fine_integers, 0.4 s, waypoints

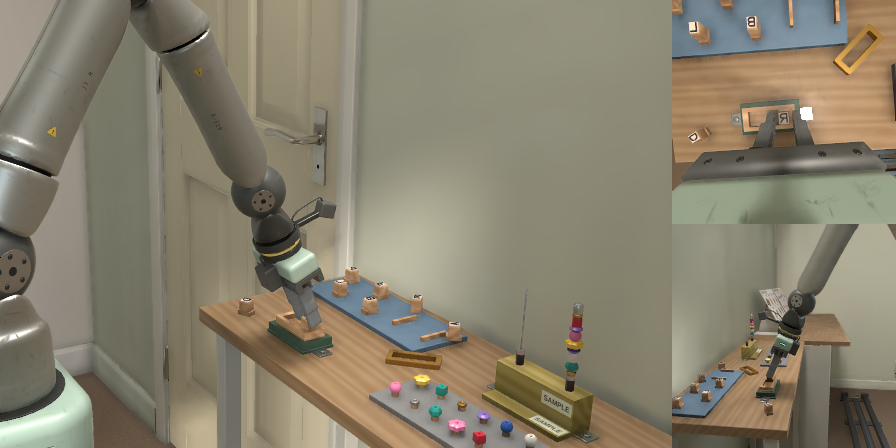R 526 72 51, 39 1 -92, 1 -100 0, 24. Camera -218 -1070 622, 54 78 -30, 83 -56 3
52600,7229,5106,-30742,-65,-6228,2395

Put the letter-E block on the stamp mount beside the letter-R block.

58585,7266,7822,-31042,3630,-6401,3195
